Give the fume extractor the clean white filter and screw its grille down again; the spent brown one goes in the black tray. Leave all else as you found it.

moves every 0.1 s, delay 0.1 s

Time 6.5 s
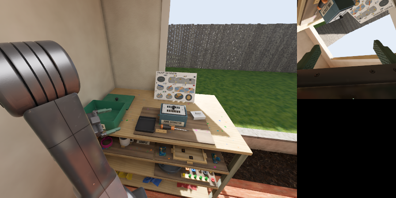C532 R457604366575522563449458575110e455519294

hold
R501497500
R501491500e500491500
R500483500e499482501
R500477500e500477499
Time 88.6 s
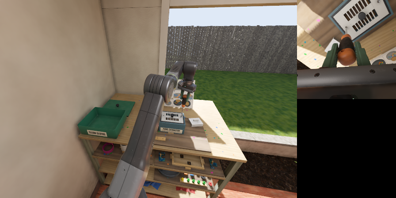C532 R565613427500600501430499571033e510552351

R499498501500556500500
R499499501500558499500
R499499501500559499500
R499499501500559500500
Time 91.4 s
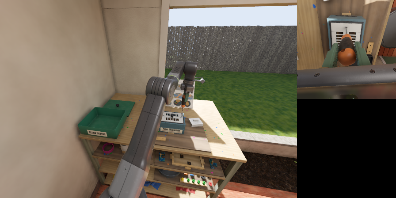C532 R567614428499600499507499400033e512556354

R498501501500440500500
R498501500500440499500
R498501500500440500500
R498501500500440500500
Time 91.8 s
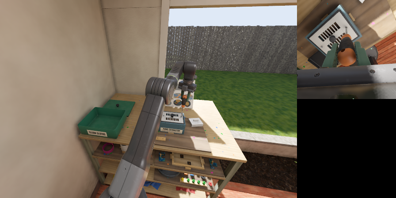C532 R566614429500600499574499433033e512556354

R497501500500440499500
R497501499500440499500
R497501498500440500500
R498501498500440500500
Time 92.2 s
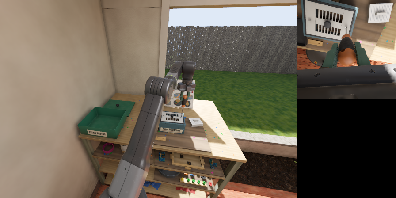C532 R566614429501600499597499524033e511556354

R498501497500440500500
R498501497500440499500
R498501497501440499500
R499501497500440500500
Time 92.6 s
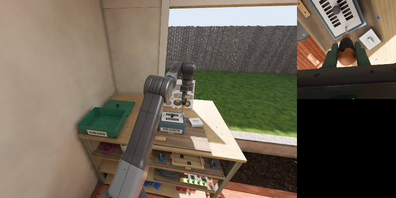C532 R565614429501600500544499590033e510554353

R499501497500440500500
R499502497500440500500
R500502496501440500500
R500501497500444500500
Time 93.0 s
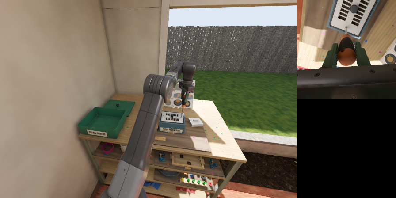C532 R565614428501600501460499592033e510552352

R500501498500464500500
R499502498500486500500
hold
R499502499500499500500
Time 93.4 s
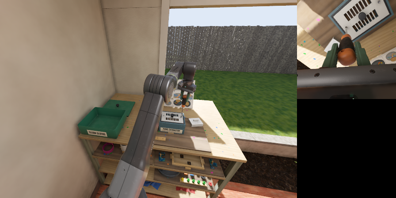C532 R565614427500600502426499567033e510552351

R499501499
R499498499
R499495499500503500500
R499494499500524500500
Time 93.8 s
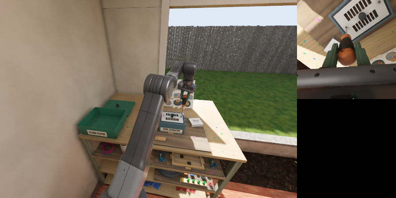C532 R565613427500600501426499567033e510552351

R498496500500546500500
R498498501500556500500
R499499501500558500500
R499499501500559500500
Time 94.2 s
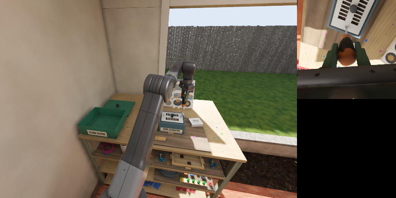C532 R565612428501600501472499596033e510552351

R500499501500559500500
R500499500500559500500
R501498500500559500500
R501498500500559499500
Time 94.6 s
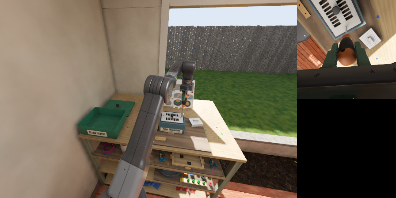C532 R565612429501600500564499577033e510554353

R502499500500559500500
R501499499500559500500
R502499498500559500500
R502499498500559500500
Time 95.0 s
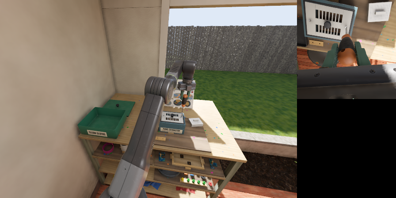C532 R566612429501600499599499511033e511556354

R502498497500559500500
R501498497500559500500
R500499497500559500500
R500499496500559500500
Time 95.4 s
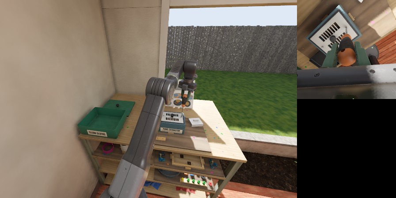C532 R567612429500600498564499423033e512557355

R500499496500559500500
R500498496501559500500
R499499496501558500500
R499498496500558500500
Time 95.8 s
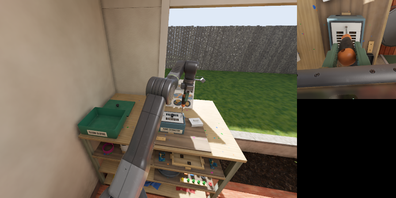C532 R567612428498600499493499400033e512556354

R499499497500555500500
R499503498500535500500
R499506498500509500500
R500504499500478500500
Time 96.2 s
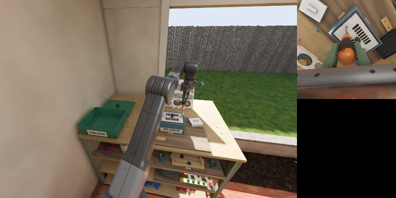C532 R567613427498600500428499430033e512554352

R500502500500454500500
R500502501500443500500
R500502501500440500500
R499502501500440500500
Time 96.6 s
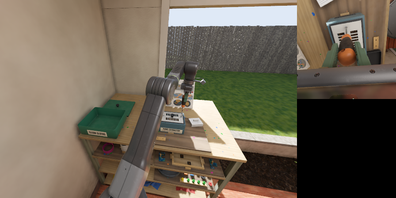C532 R567614428498600499485499401033e513555353

R499502501500440500500
R498502501500440500500
R498502500500440500500
R498502500500440500500
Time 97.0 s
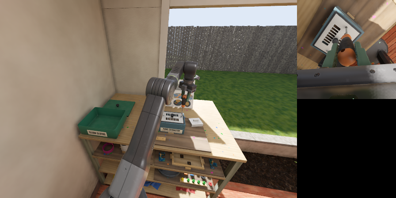C532 R567614429499600498566499425033e512557355

R498502500500440500500
R497502500500440499500
R497502499500440499500
R497502498500440499500
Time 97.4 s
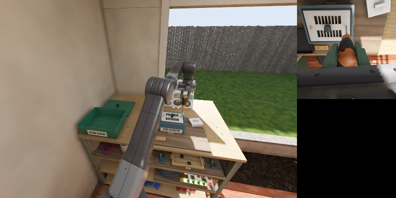C532 R566614429501600499600499502033e512556355

R498502498500440500500
R498502498500440500500
R498502497500440500500
R498502497500440499500
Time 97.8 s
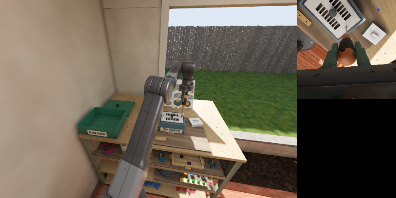C532 R565613429501600500563500578033e511555353

R498502497500440499500
R499502497500440500500
R500502496500439500500
R500502496500439500500
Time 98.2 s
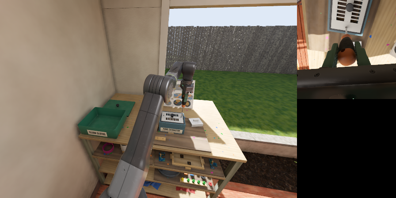C532 R565613428501600501481499598033e510553352

R500501497500444500500
R500498498500465500500
R499495498500490500500
R498494499500520500500
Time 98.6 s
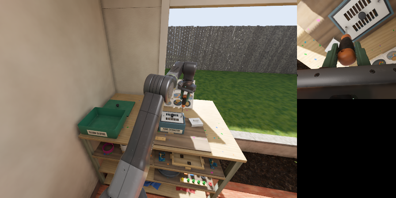C532 R565613427500600501426499568033e510552351

R498495500500544500500
R499498501500555500500
R499499501500557500500
R499499501500557500500
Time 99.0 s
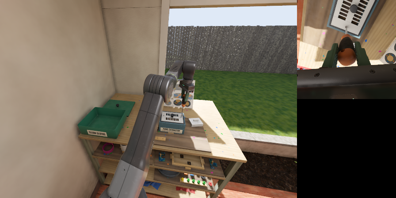C532 R565612428501600501481499598033e510552351

R499499501500557500500
R500499500500558500500
R501499500500554499500
R501502499500534499500
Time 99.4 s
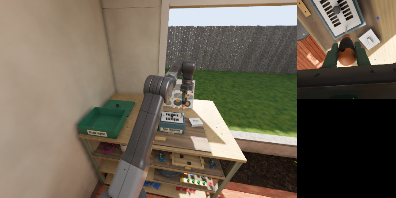C532 R565612429501600500561499579033e510554353

R499506499500508500500
R499504498500478500500
R499502497500455500500
R499502497500445500500
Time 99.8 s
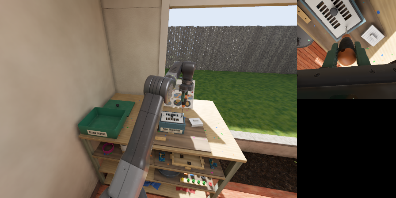C532 R565614429502600500558499581033e510554353

R499502496500442500500
R499502496500441500500
R500502496500442500500
R500502497500442500500
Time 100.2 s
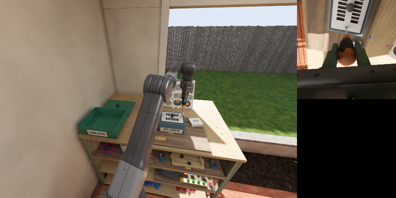C532 R565613428501600501478499598033e510552352

R500502497500445500500
R500502497500465500500
R500502498500486500500
hold
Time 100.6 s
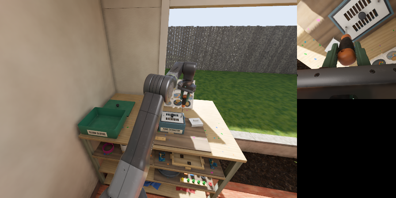C532 R565613427500600502427499568033e510552351

hold
R499495498500500500505
R499490496500501499500
R501490486501506493500
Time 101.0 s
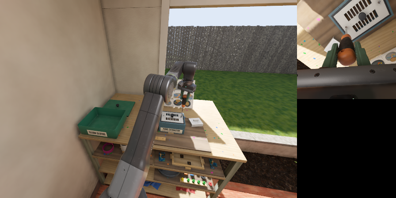C532 R565613427500600501425499566033e510552351

R502496474502512487500
R503506466503515483500
R504515465504516482500
R505522465505516481500
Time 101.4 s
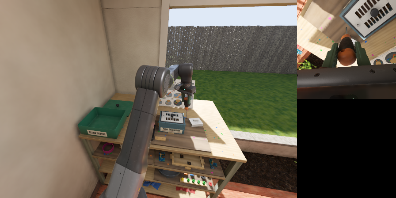C532 R566613417520598503439510579034e504541342

R506524464506516481500
R506526464508516481500
R505530466509515482500
R502538471509514482500
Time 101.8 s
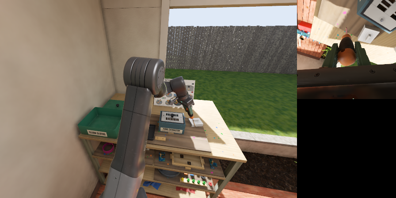C532 R569624402547588505464515592034e498532331

R498544478510513483500
R494544486509511486500
R492539491508509488500
R492534496508507490500
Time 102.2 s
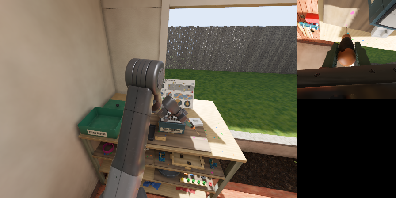C532 R568643394567574505483509598034e498534334

R492530498507505492500
R493523498505504494500
R495516499504503496500
R495510499502502501500
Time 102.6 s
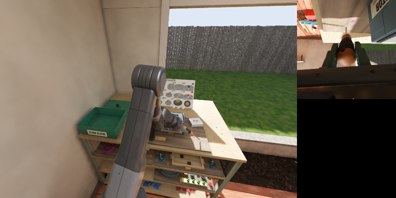C532 R565655393575566506491501600034e501541342

R494508499500501507500
R491511498499500514500
R489514497499500519500
R488515497499500521500
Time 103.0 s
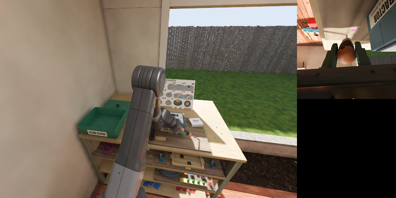C532 R562659393567574505492500600035e501542344

R488516498498500521500
R489518499498500521500
R489519499498500521500
R489519498499500521500
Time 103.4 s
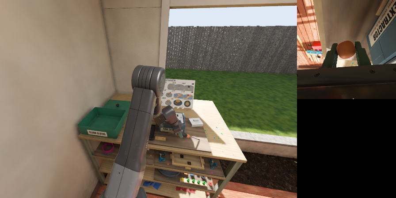C532 R558666393543590503492500600034e501541343

R489519498499500521500
R490521498498500521500
R491522498498500520500
R493520499499500516500
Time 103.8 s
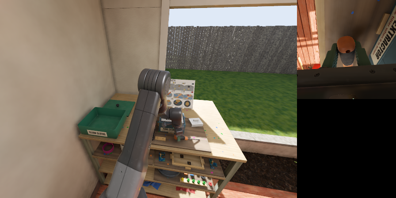C532 R554675392514599501491500600034e506545346

R495516499500501512500
R497509499500501506505
hold
R500502498499500500505
